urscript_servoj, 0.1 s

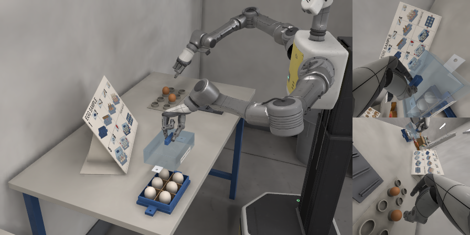R joints 67 80 -76 113 83 -29 -31, 678 -312 153, 43 -10 -90, 29 96 3, 30, tips 13 19 134, 16 83 135, 7 47 80, -11 43 71. L joints 57 81 -68 123 38 -64 45, 646 384 171, 15 39 -91, -95 31 -2, 2, tips 17 -38 133, 17 -63 135, 7 -48 68, -11 -47 61. Torso joints 744. Base. Camera 507 1606 936, 8 -87 -48, -100 -10 1
servoj([1.1617, 1.3972, -1.3214, 1.9699, 1.4572, -0.5072, -0.5324]) # right
rq_move(181) # right
set_thumb([0.013, 0.019, 0.134]) # right
set_index([0.016, 0.083, 0.135]) # right
set_middle([0.007, 0.047, 0.080]) # right
set_ring([-0.011, 0.043, 0.071]) # right
servoj([0.9922, 1.4060, -1.1788, 2.1423, 0.6574, -1.1144, 0.7927]) # left
rq_move(251) # left
set_thumb([0.017, -0.038, 0.133]) # left
set_index([0.017, -0.063, 0.135]) # left
set_middle([0.007, -0.048, 0.068]) # left
set_ring([-0.011, -0.047, 0.061]) # left
set_torso([0.744])
set_base([0.000, 0.000, 0.0000])

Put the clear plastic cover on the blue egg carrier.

servoj([1.1716, 1.4024, -1.3173, 1.9727, 1.4704, -0.5169, -0.5364]) # right
set_thumb([0.014, 0.019, 0.134]) # right
set_index([0.016, 0.082, 0.135]) # right
servoj([0.9748, 1.5075, -1.1892, 2.0946, 0.7027, -0.9801, 0.7214]) # left
rq_move(255) # left
set_thumb([0.020, -0.070, 0.120]) # left
set_index([0.023, -0.033, 0.119]) # left
set_ring([-0.011, -0.046, 0.060]) # left
set_torso([0.737])
